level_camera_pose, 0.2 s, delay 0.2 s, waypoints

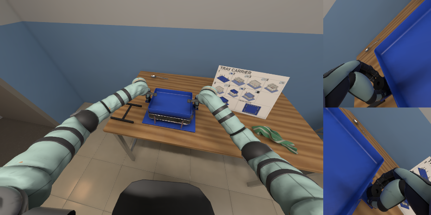R 223 522 481, 0 100 -1, 20 1 98, 22, tips 12 23 104, 18 59 105, 3 58 104. L -95 519 548, 0 100 0, -5 0 -100, 21, tips 10 -24 104, 18 -59 105, 3 -57 104. Base. Head 4 44. Camera 648, 0 75 67, 100 1 0
R556631370500600499520501598022t500500500i500500500m500500500 L476630387500600500495500400021t500500500i500500500m500500500 B500500500 E500500

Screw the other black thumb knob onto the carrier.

R555630371500600500564500577025t501499500i500502500m500501500 L476630387500600499447499415024t500502500i500499499m501498500 B500500499 E499500
